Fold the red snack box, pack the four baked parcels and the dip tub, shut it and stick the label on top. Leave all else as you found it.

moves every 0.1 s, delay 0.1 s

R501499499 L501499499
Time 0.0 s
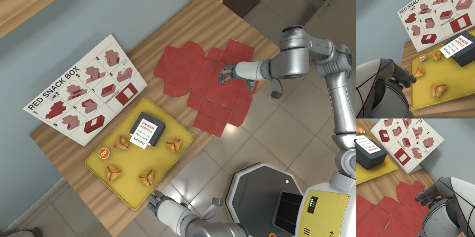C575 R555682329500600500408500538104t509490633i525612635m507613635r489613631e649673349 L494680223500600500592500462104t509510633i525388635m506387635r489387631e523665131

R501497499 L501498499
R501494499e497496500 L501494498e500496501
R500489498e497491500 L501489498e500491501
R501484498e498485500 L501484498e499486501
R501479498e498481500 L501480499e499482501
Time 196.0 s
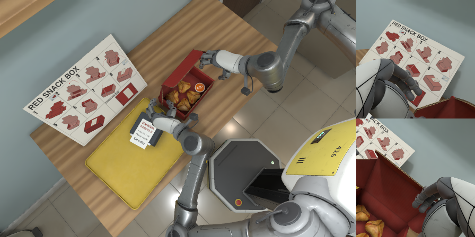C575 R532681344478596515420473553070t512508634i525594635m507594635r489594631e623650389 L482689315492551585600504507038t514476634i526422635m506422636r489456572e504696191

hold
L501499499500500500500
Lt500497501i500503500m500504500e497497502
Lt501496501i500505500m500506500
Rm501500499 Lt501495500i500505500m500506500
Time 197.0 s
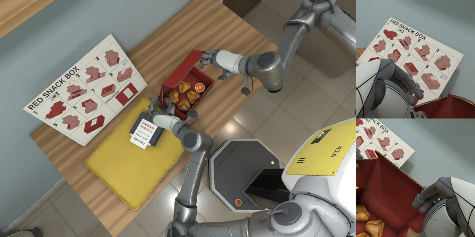C575 R532681344477596515420473553070t512508634i525594635m507593635r489594631e623650389 L482690317493552585600504506018t516467634i526432636m506434636r489456572e504696194

Rm500501500 Lt501495500i500506500m500506500
Lt501495500i500506500m500506499
Lt501495500i500506500m500506499
Lt501495500i500506500
Lt500497499i499502499m500501499
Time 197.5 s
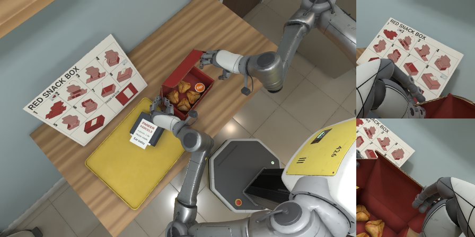C575 R532681344477596515420473553070t512508634i525594635m507594635r489594631e623650389 L482690317493552585600504506002t517460635i526441636m506443636r489456572e504696194

Lt501490496i498504498m500505497r500500498
Lt502482492i498506496m499508495r500500497
Lt502480492i498508497m499510495r500500497
L500498500t502481493m499511495r500500497
L496496503499500498500t501482493r500500497
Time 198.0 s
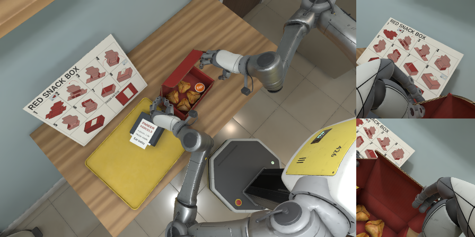C575 R532681344477596515420473553070t512508634i525594635m507594635r489594631e623650389 L482690317493552585600504506000t517458634i525444635m506443635r489456568e504696194

R504493496501500502500t500502500i500496500m500497500r500497500 L493494506498500497500t501481493i499507497r500500497
R509480489503501505500t501505500i500493500m500493500r500493500 L492494507497500497500t501481493m500510495r500500497
R507472486506502508500t501508500i500490500m500490500r500490500 L494494505498500498500t501481493r500499497
R497472489509503512500t502510500i500490500m500490500r500490500e481495495 L497495502t501481492r500499497
R487476494511503514500t502510500i500495500m500490500r500495500 Lt501481492r500499497
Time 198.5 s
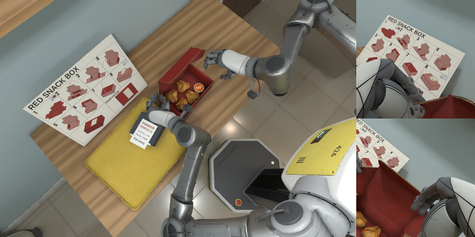C575 R534673340470593521423463552055t513514634i525585635m507586635r489586631e620649388 L479688320495555584600500506000t517458634i525444634m507443635r489456563e500693197

R482479497512503515500t501509500i500495500m500495500r500495500 Lt501481492i499506497r500499498
R481479498511503516500t500503500i500496500m500497500r500496500 Lt501481492
R481480499511503516500t500499500i500499500m500500501 Lt501481492m498510494r500498499
R478484504510503514500t500505499i499497500m500497500e485494494 Lt501481493
R470492514508503511500t500501500i500499500m500499500e491495497 Lt501481493
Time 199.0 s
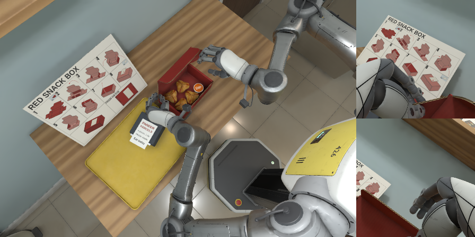C575 R523662340449576540440435546041t514522634i525579635m507579636r489579631e610648384 L478688320495555584600500506000t517458634i526444634m506443635r489453561e500693198

R470499517505501507500t500504500i500498500m500498500e496495499 Lt501481493i498505498
R483501511503500504500t500499500i500501500m500501500e500500500 Lt500481493m500510495
Re501501500 Lt500481493
Lt500481493i499506498
Lt500481492
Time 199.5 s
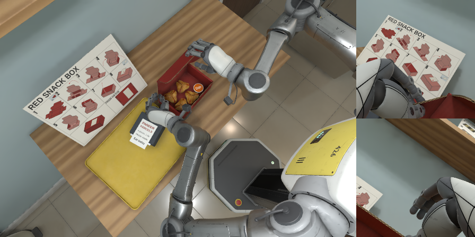C575 R513661346443568546447427542038t514524634i525578635m507578635r489578631e607646383 L478688320495555584600500506000t517458634i525444634m506443635r489453560e500693197

Lt500482492
Lt500482492
L502499501t500482492
Lt500481493
Lt500482493
Lt499482493
Lt499481492
R501500501 Lt499481493
R497507503500501500500 Lt499482493
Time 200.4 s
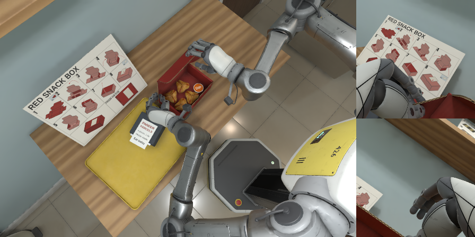C575 R513661346443568546447427542038t514524634i525578635m507578635r489578631e607647383 L478688320495555584600500506000t517458634i525444635m506443635r489453560e500693198

R492516505500502501500 Lt499482493
R489521506501502501500e496510495 Lt499481492
R489520507501502501500e497508496 Lt499481492
R493512504 Lt499482492m500511494
R499504501 Lt499482493
